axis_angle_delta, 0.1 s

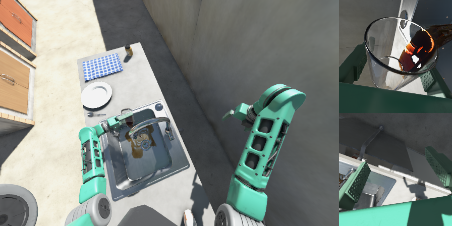R 540 -185 271, 0 0 -100, 0 -100 0, 104. L 346 369 107, 85 -41 -33, -23 28 -93, 76. Base. Camera 249 27 811, 32 17 -93, 48 -88 0

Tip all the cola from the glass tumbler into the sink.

right position: 0.0 0.0 0.0
left position: -0.4 -0.7 0.6; rotation: 0.84 -0.42 -0.34 10.3; gripper: 6.6
base: 0.0 0.0 0.0
